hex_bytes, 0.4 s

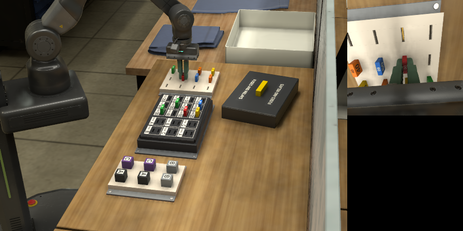R 0 926 1902, 0 100 0, -98 0 22, 8. Base. Camera 963, -2 50 87, 100 4 0

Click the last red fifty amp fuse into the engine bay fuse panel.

82E7F96ED800800800FFF800800800
